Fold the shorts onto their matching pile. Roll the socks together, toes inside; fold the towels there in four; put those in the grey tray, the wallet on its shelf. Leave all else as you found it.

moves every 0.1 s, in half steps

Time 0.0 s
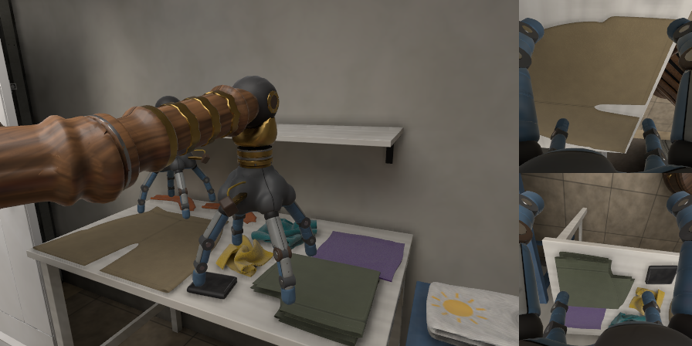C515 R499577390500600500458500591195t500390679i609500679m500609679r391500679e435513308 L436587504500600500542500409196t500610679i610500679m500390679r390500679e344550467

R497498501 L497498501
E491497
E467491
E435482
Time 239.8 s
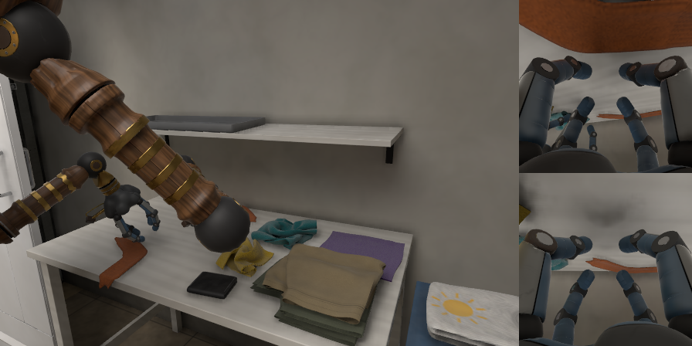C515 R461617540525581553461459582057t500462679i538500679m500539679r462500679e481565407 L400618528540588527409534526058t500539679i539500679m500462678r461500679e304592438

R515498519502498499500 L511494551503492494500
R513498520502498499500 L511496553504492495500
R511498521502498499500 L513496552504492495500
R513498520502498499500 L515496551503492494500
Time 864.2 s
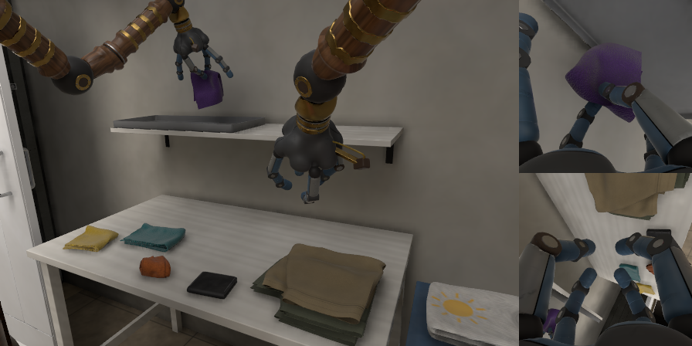C515 R524553433498579562401506489046t500467679i533500679m500533679r467500679e549440305 L450491595524586544460551424007t500500676i616500677m493473677r384500677e368490504

L520508548500500500500
L514506536
L510504524500500500500
L504504512
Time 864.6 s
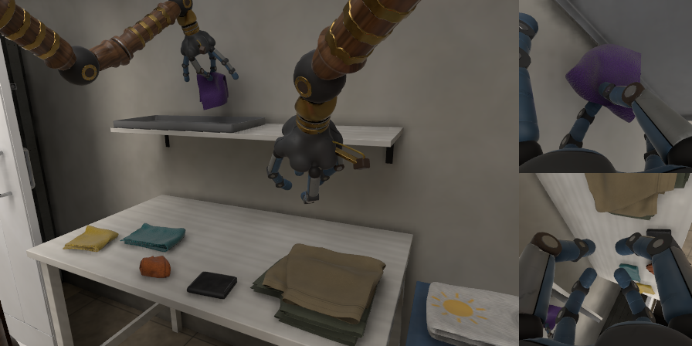C515 R524553433498579562401506489046t500467679i533500679m500533679r467500679e548440305 L453492602524587543460549423007t500500676i616500677m493473677r384500677e372483508

L499500503
hold
hold
hold
hold
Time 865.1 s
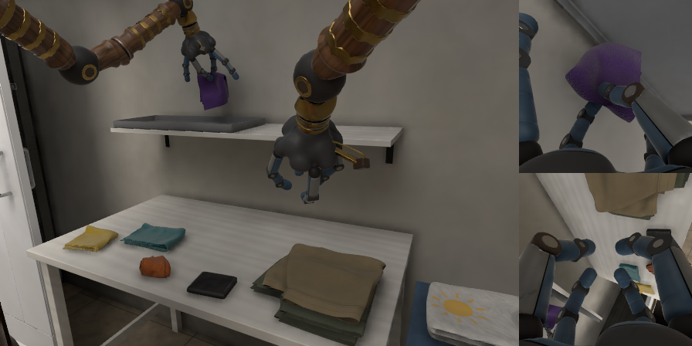C515 R524553433498579562401506489046t500467679i533500679m500533679r467500679e548440305 L454492603524587544460550423007t500500676i616500677m493473677r384500677e372483508

L496500500
hold
L495498498
hold
L495498498
hold
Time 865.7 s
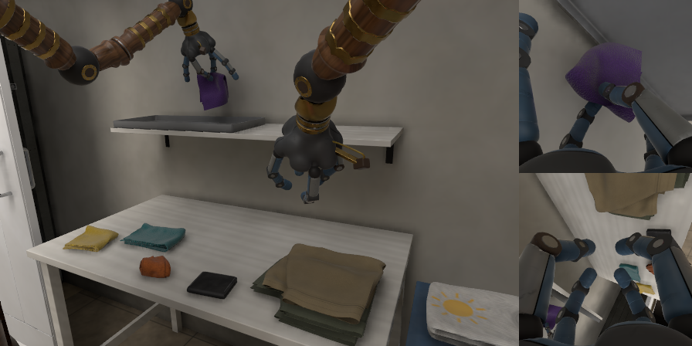C515 R524553433498579562401506489046t500467679i533500679m500533679r467500679e549440305 L454493603524587544460550423007t500500676i616500677m493473677r384500677e372483508

hold
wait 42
L499500503
L502502508
L506504512
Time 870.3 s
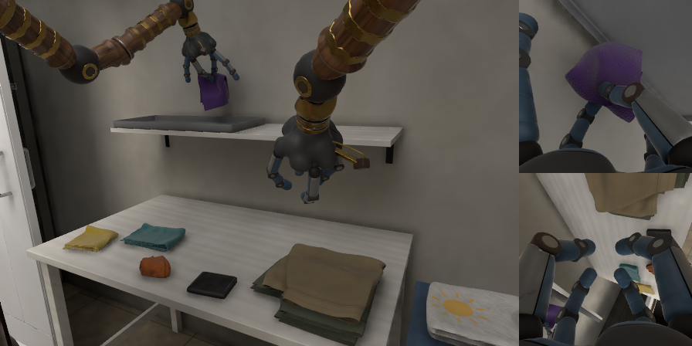C515 R524553433498579562401506489046t500467679i533500679m500533679r467500679e549440305 L454493604524587544460550423008t500500676i616500677m493473677r384500677e372482508

L508508516
L508510516
L506512515
L504516512
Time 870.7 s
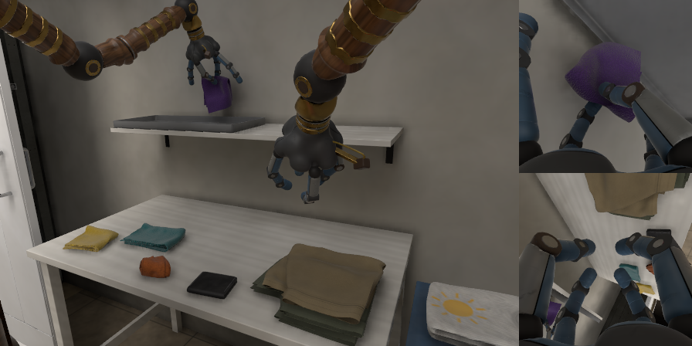C515 R524553433498579562401506489046t500467679i533500679m500533679r467500679e548440305 L457496608524587544460550423008t500500676i616500677m493473677r384500677e374480509

L501520506
L497522504501500502500
L496524502
L497524499
